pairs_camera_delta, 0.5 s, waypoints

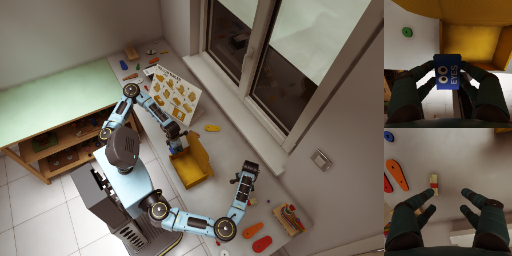R 283 310 1313, 4 54 84, -31 -79 52, 48, tips 18 -32 131, 19 32 131, -19 32 131, -19 -33 131. L -99 123 1453, 3 53 84, 51 72 -47, 40, tips 18 27 131, 19 -29 131, -19 -29 131, -19 28 131. Base. Camera 2197, 0 -56 -83

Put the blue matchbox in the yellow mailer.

R: position x=+53 y=+96 z=+51 rotation rx=-1.5 ry=+1.1 rz=+5.6 grip=+3 thumb thumb_x=+0 thumb_y=-1 thumb_z=+0 index index_x=+0 index_y=+1 index_z=+0 middle middle_x=+0 middle_y=+1 middle_z=+0 ring ring_x=+0 ring_y=-2 ring_z=+0 | L: position x=+31 y=+57 z=+9 rotation rx=-1.7 ry=-0.7 rz=+2.1 grip=-15 thumb thumb_x=+0 thumb_y=-12 thumb_z=-3 index index_x=-1 index_y=+21 index_z=-6 middle middle_x=-1 middle_y=+21 middle_z=-6 ring ring_x=-1 ring_y=-19 ring_z=-5 | base forward=+0 left=+0 turn_left=+0.0
